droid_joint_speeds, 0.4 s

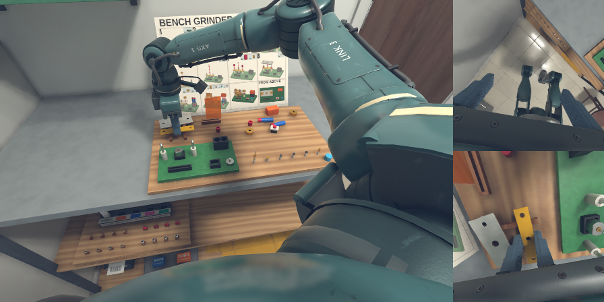R joints 104 37 -119 78 -74 73 -27, 550 -248 51, 0 0 -100, -89 46 0, 20. L joints 147 40 -114 101 133 -98 55, 376 179 340, 0 0 -100, 0 -100 0, 110. Torso joints 333. Base. Head -40 46. Camera 91 -52 442, 53 -45 -72, -65 -76 0

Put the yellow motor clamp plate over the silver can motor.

[0.38, 0.15, -0.03, 0.65, 0.04, 0.09, 0.52, 0.87, 0.00, 0.00, 0.00, 0.00, 0.00, 0.00, 0.00, 0.00, 0.002, 0.000, 0.000, 0.000, 0.00, 0.00]
